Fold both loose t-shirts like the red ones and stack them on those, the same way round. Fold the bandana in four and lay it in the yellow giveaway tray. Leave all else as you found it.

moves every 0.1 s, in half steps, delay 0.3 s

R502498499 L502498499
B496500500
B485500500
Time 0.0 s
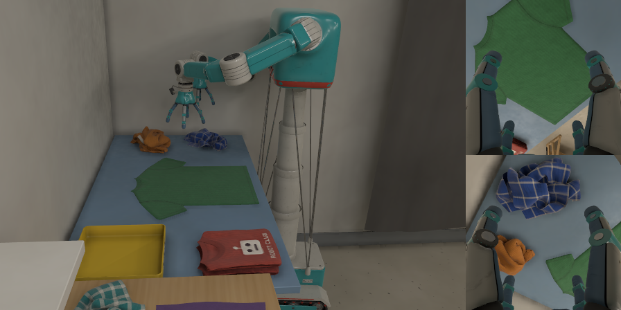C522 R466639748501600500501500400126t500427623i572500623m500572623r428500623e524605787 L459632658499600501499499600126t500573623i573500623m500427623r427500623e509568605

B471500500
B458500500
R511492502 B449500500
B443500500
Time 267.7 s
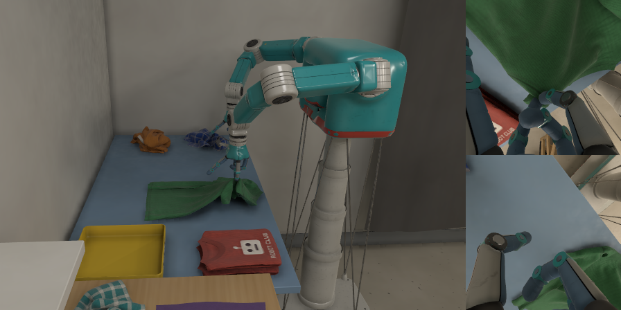C522 R509661689500600500511500401046t500470623i483500579m500530623r402500606e532574748 L513661588500600498488502599000t500502619i599500606m500489624r517500579e538565537

L524540469478500498500
L527546466477500496500
L527552464477500496500
L523556472482500498500
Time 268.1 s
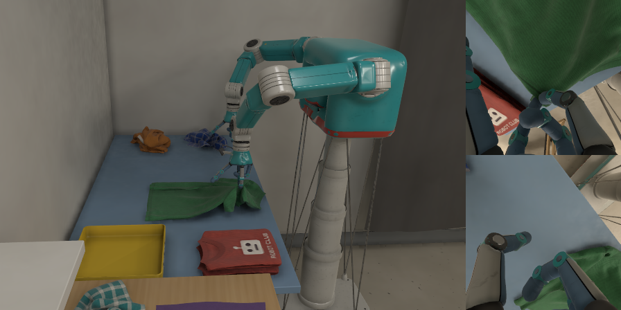C522 R509661689500600500511500401046t500470623i483500579m500530623r402500606e532574748 L517667583502599483489517598000t500502619i599500606m500489624r517500579e537567542

L517556483492500501500
L510552494503500501500
L506548500511500502500
L504542505516500502500
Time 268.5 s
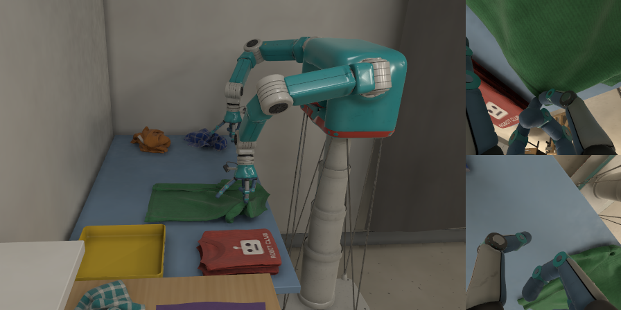C522 R509661689500600500511500401046t500470623i483500579m500530623r402500606e532574748 L522679576504595468489532594000t500502619i599500606m500489624r517500579e537576546

L502534506518500502500
L500518504511502502500
L501504502
hold
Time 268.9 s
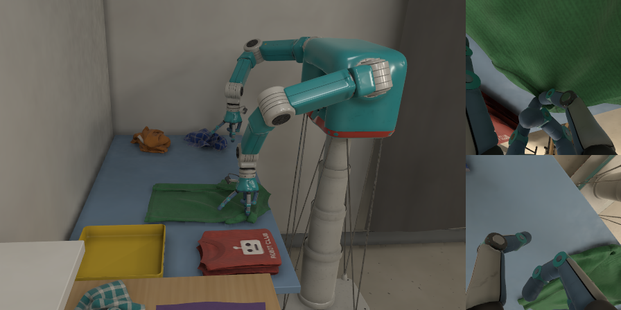C522 R509661689500600500511500401046t500470623i483500579m500530623r402500606e532574748 L524691575503597475488525596000t500502619i599500606m500489624r517500579e540585545

hold
hold
hold
hold
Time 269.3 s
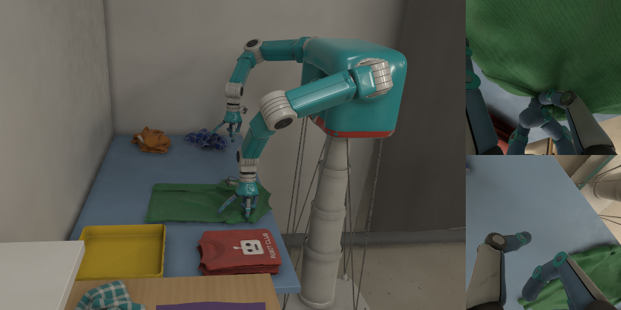C522 R509661689500600500511500401046t500470623i483500579m500530623r402500606e532574748 L524693576502598479489522597000t500502619i599500606m500489624r517500579e540586544

Le506516483
L503498501e514530471
L503498501502500499500e520536469
L500496500e523534472
L501488504e516522481
L500470511e503496490
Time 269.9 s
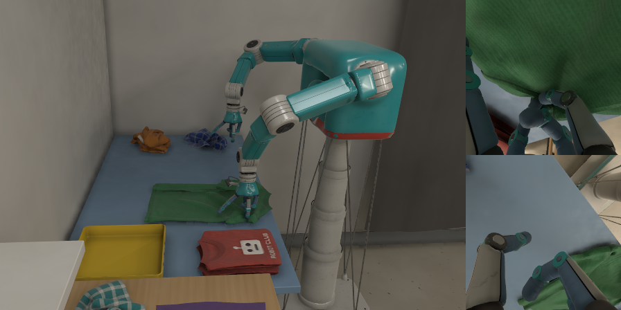C522 R509661689501600500511500401046t500470623i483500579m500530623r402500606e532574749 L524693576503598479489522597000t500502619i599500606m500489624r517500579e541589541

L497454520501498502500
L494442528
L493432537
L491426544499500498500
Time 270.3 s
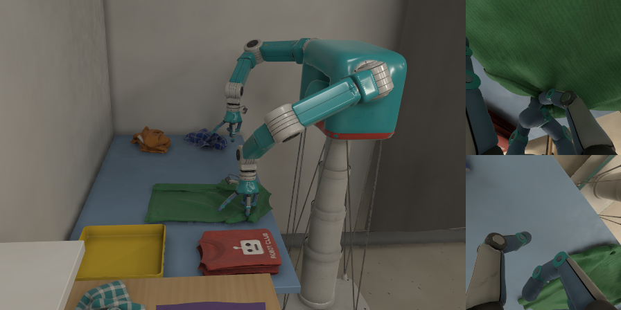C522 R509661689500600500511500401046t500470623i483500579m500530623r402500606e532574749 L523689578502598479489521597000t500502619i599500606m500489624r517500579e544591537

L491426553495500498500
L489426565493500498500
L487434576491500499500
L483448584489500498500
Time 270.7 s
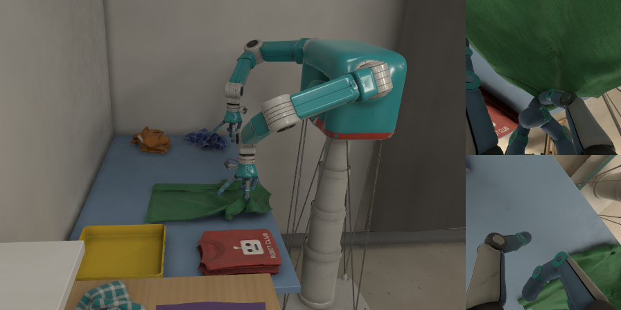C522 R509661689500600500511500401046t500470623i483500579m500530623r402500606e532574749 L521675586503598479488521597000t500502619i599500606m500489624r517500579e540583541

L485468588489500498500
L488490586491500499500
L493512576491500499500
L494530562492500501500
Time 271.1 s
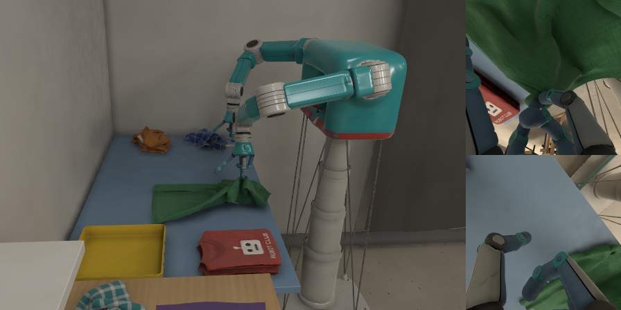C522 R509661689500600500511500401046t500470623i483500579m500530623r402500606e532574749 L518663600504596473489527596000t500502619i599500606m500489624r517500579e536579553

L496542551494500500500
L497546542494500500500
L498536529
L498514511
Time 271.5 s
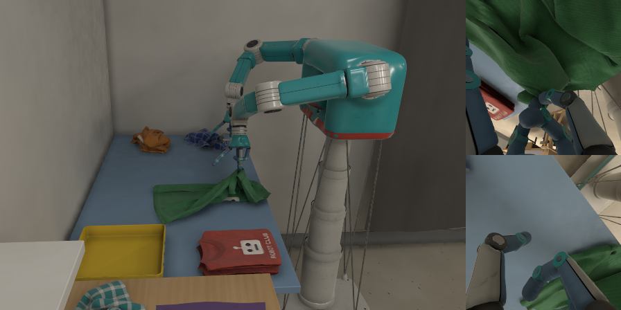C522 R509661689500600500511500401046t500470623i483500579m500530623r402500606e532574749 L516667618505594466489535593000t500502619i599500606m500489624r517500579e539586578

hold
hold
hold
hold
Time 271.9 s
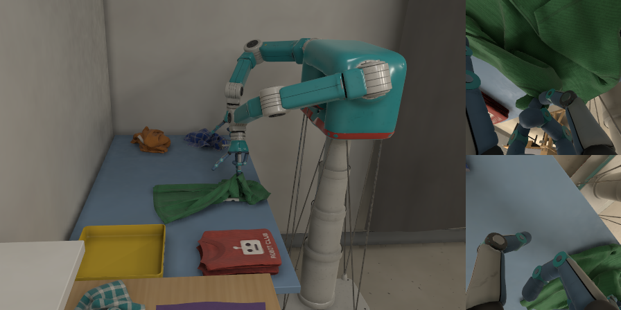C522 R509661689500600500511500401046t500470623i483500579m500530623r402500606e532574749 L515673623505593463489537592000t500502619i599500606m500489624r517500579e542590585

hold
hold
hold
L503498501
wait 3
R502496499e501502502 Le497502499
Re501506502 L502496499e494504496
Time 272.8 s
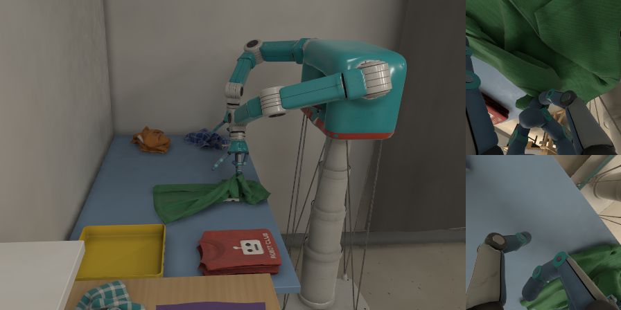C522 R509661689500600500511500401046t500470623i483500579m500530623r402500606e532574749 L515673623505593464489537592000t500502619i599500606m500489624r517500579e542590585

Re501506504 Le493504494
Re501506504 Le493506494
Re501508504 Le493508494
Re502510506 Le491510493
Re502512506 Le490510491
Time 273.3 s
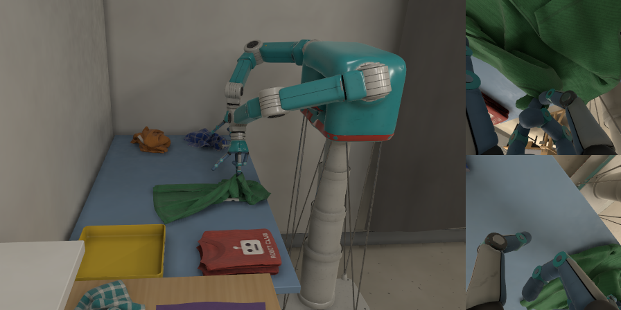C522 R509661689501600500511500401046t500470623i483500579m500530623r402500606e533575749 L515673622505593464489537592000t500502619i599500606m500489624r517500579e541591584

R503496501e503514507 Le490512491
Re503514507 Le491512493
Re502516506 Le490514491
Re502518506 Le490516491
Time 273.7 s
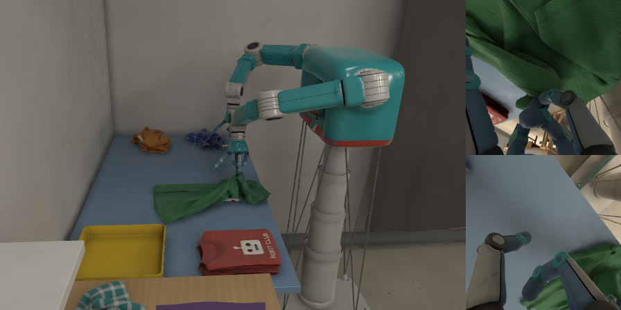C522 R509661689500600500511500401046t500470623i483500579m500530623r402500606e533578750 L515673622505593464489537592000t500502619i599500606m500489624r517500579e539593582

Re505518507 Le492516490
Re504516505 L500496500e493514492
Re504516505 Le493514494
Re504516505 Le493514494
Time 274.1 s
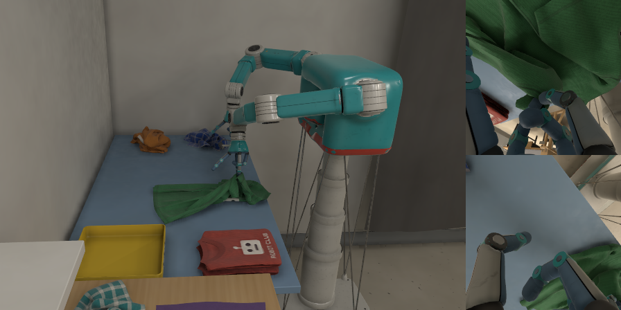C522 R509661689500600500511500401046t500470623i483500579m500530623r402500606e534582752 L515673622504593464489537592000t500502619i599500606m500489624r517500579e537596579

Re504516505 Le493514494
Re504518505 Le493516494
Re504520505 Le493516494
Re504520505 Le493518494
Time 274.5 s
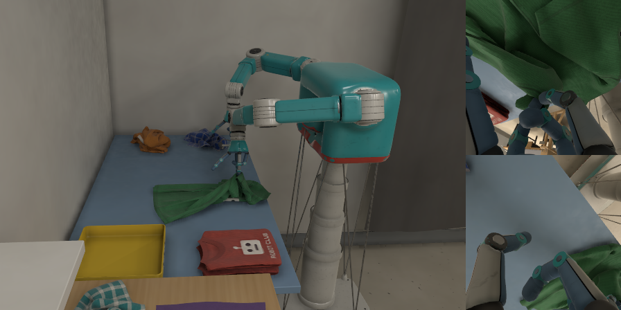C522 R509661689500600500511500401046t500470623i483500579m500530623r402500606e535585753 L515673622504593464489537592000t500502619i599500606m500489624r517500579e535599578

Re504520505 Le493518494
Re504522505 Le493518494
Re504522505 Le493520494
Re503524503 Le494520496
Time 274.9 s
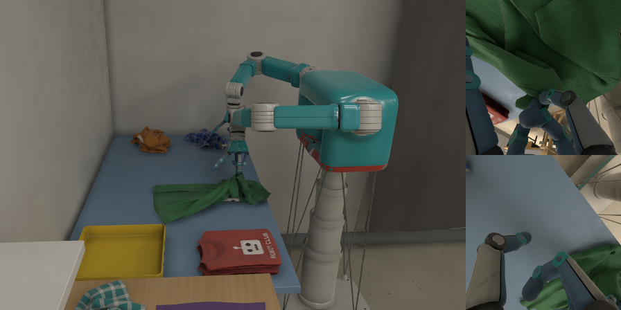C522 R509661689500600500511499401046t500470623i483500579m500530623r402500606e536589754 L515673623504593464489537592000t500502619i599500606m500489624r517500579e534603576

Re503524503 Le494520496
R503498501e503524503 Le494518496
Re503524503 Le494522496
Re503524503 L501498502e497520497
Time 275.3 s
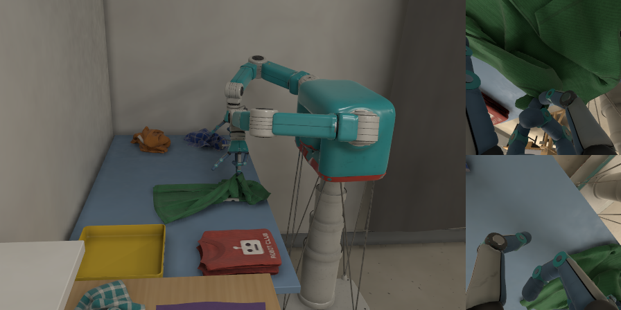C522 R509661689500600500511500401046t500470623i483500579m500530623r402500606e536593754 L515673622504593464489537592000t500502619i599500606m500489624r517500579e533606575

Re503520501 Le497518499
Re502516499 Le497512499
Re500514500 L502498499e497510497
Re500514500 Le497510499
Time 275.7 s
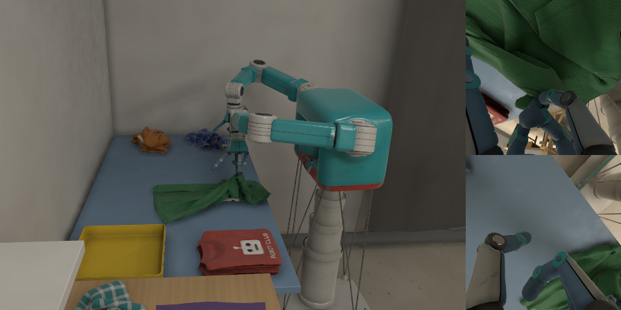C522 R509661689500600500511499401046t500470623i483500579m500530623r402500606e537598755 L515673623504593464489537592000t500502619i599500606m500489624r517500579e532610574

R501500502
Re500510500 Le498510501
hold
R502500499 L502500499
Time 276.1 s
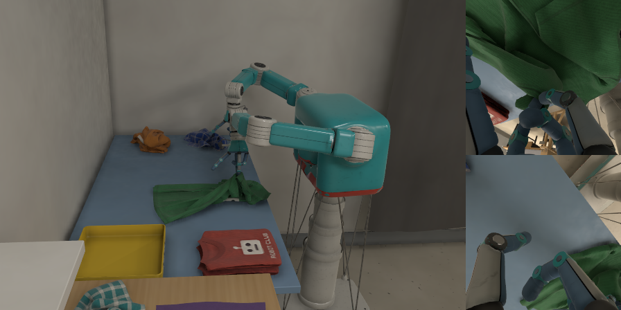C522 R509661689501600500511500401046t500470623i483500579m500530623r402500606e538602755 L515673623504593464489537592000t500502619i599500606m500489624r517500579e531613573

hold
hold
hold
hold
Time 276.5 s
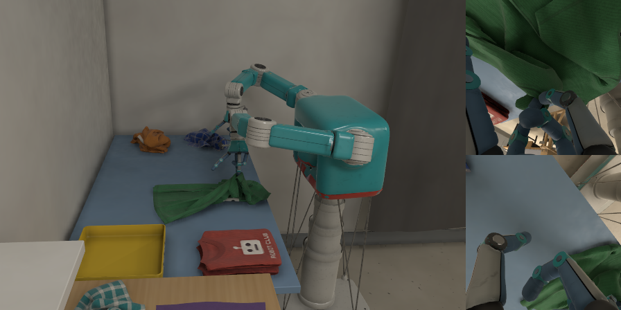C522 R508661689500600500511500401046t500470623i483500579m500530623r402500606e538603755 L515673622504593464489537592000t500502619i599500606m500489624r517500579e531613573

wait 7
L499506509502500499500
L496516517e503498518
L494522524504500500500e503498525
L492524529507500502500e503506525
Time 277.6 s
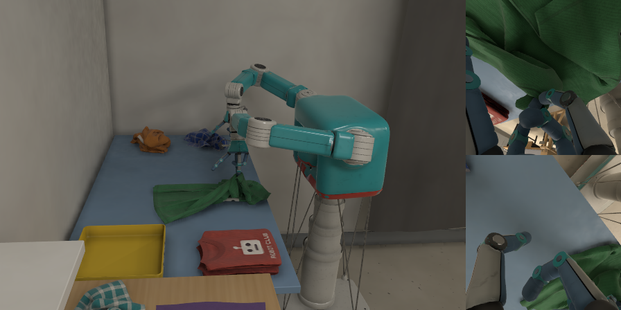C522 R508661689501600500511499401046t500470623i483500579m500530623r402500606e537603755 L515673623504593464489537592000t500502619i599500606m500489624r517500579e531613573

L491528531507500502500
L492534533507500502500
L492532533509500501500
L490528530509502501500
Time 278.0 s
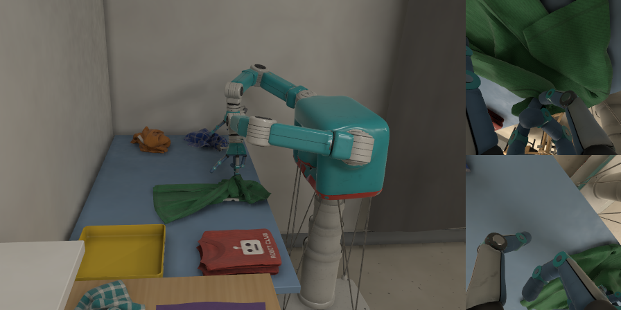C522 R508661689500600500511499401046t500470623i483500579m500530623r402500606e538603755 L514678628504594467489533594000t500502619i599500606m500489624r517500579e532614577

L492522524505502502500
L495518519505500502500
L498508511
hold
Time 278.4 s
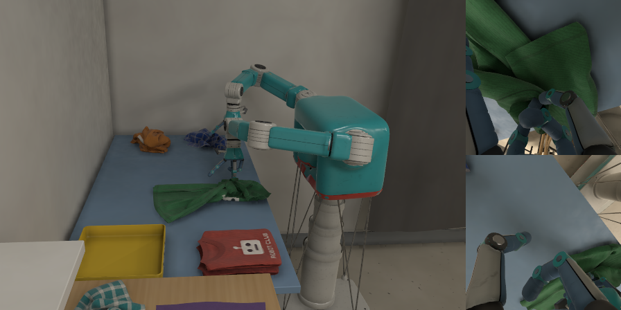C522 R508661689501600500511500401046t500470623i483500579m500530623r402500606e538603755 L511686635504596473489528595000t500502619i599500606m500489624r517500579e533619583

L503498501
hold
hold
hold
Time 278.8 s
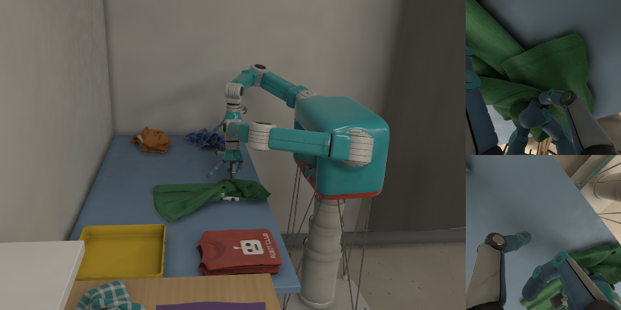C522 R508661689501600500511500401046t500470623i483500579m500530623r402500606e538603755 L511688637503597474489526596000t500502619i599500606m500489624r517500579e534621585

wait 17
Lt500503501m500498499
Lt500512502m500493500
Lt500512502
Lt500508500m500493499
Lt500501498m500493499
Lm500493499
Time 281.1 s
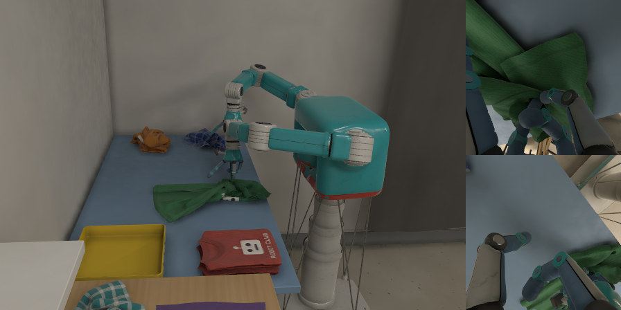C522 R508661689501600500511499401046t500470623i483500579m500530623r402500606e538603755 L511688637503597474489526596004t500506620i599500606m500488623r517500579e534621585

Lt500499499m500491500
Lm500490501
Lt500501501m500491501
hold
